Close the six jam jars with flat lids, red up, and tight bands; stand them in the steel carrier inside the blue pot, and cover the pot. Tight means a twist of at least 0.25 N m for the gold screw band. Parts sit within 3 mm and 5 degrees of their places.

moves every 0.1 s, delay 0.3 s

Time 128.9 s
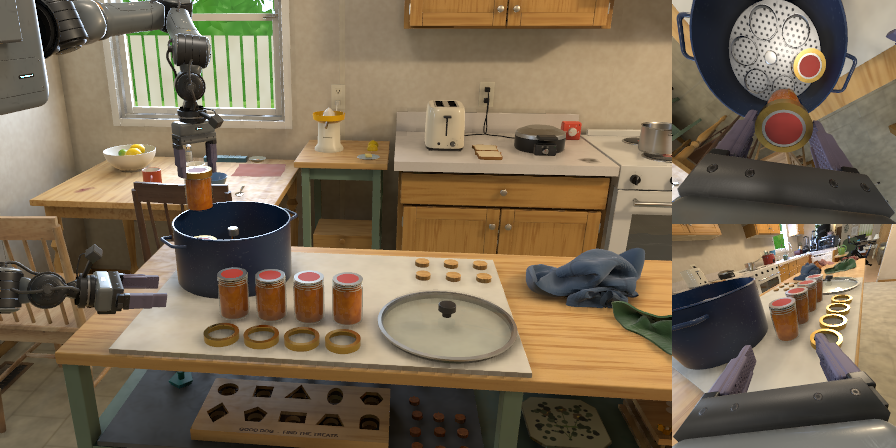C520 R406640533588521543544500410084e315586447 L411598611500600500425500434072e388503675

L500546500e508525494
L499546500e509523492
L501543500499500500500e506524492
L500534500
L500523500
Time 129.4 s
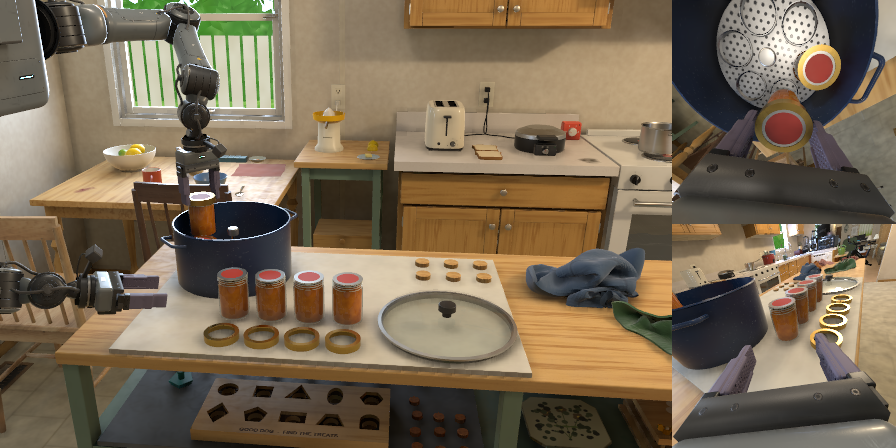C520 R406640533588521543544500410084e315586446 L411621611500600500425500434072e393514671

L501514500500500500500
L500509500
L500505500
L500502500
hold
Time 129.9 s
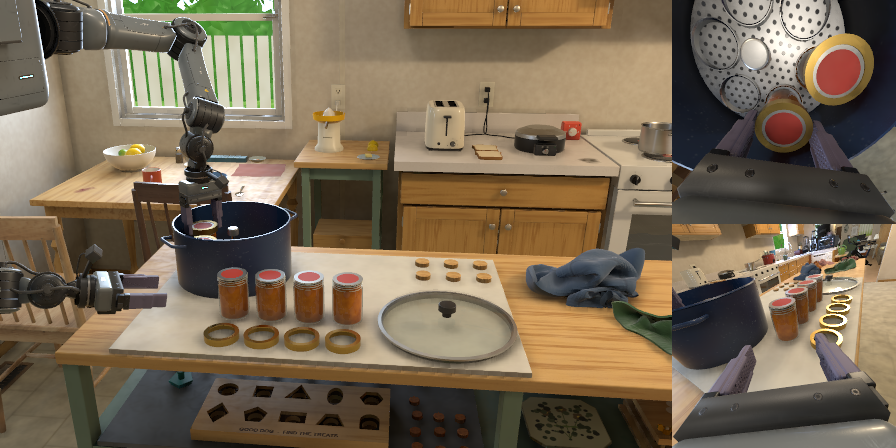C520 R406640533588521543544500410084e315586447 L411635611500600500425500434072e395521668

hold
L500502500500500500510
L500502500500500501506
hold
L500502500500500500500
hold
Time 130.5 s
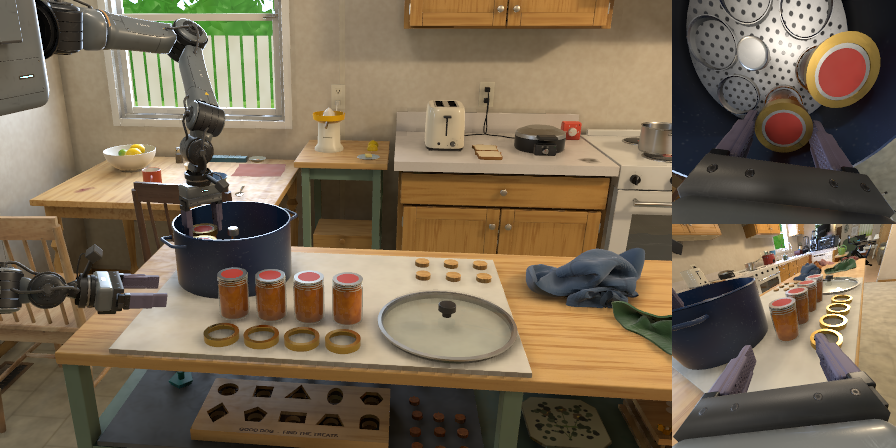C520 R406640533588521543544500410084e315586447 L411637611500600500425500434072e396521668

hold
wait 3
L500496500
L500490500
L500478500
L501467498500499500507
